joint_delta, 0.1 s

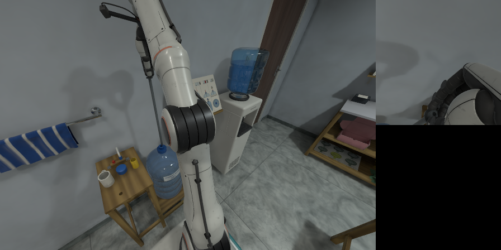R joints 13 15 40 -40 107 -27, 624 -128 544, 0 0 -100, 93 -37 0, 6, tips 22 52 177, 34 82 178, 9 75 178, -15 61 79, -31 59 72. Torso joints 396. Base. Camera 11 103 698, 64 -48 -60, -60 -80 0

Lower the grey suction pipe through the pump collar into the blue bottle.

R501503496499502498494t502510497i498490497m500500500r500500499l501499501 B500500500
